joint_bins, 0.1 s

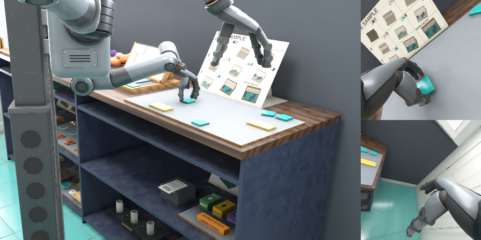R joints 83 133 -79 121 -73 54 -172, 431 -387 333, 0 -1 -100, 100 0 0, 96, tips 17 -13 122, 29 106 123, 6 107 125, -18 107 121. L joints -13 15 -7 124 -11 -82 41, 453 337 37, -1 0 -100, -84 -54 0, 54, tips 17 -12 124, 27 -82 125, 6 -82 125, -13 -40 66. Torso joints 677. Base. Camera 113 -1360 528, 17 93 -33, 98 -17 3

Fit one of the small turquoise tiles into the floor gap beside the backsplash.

128 128 128 128 128 128 128 255 128 128 128 128 128 128 128 128 128 128 128 128 127 128 128 126 128 130 128 142 128 128 128 128 128 128 128 128 128 128 128 128 128 128 128 128
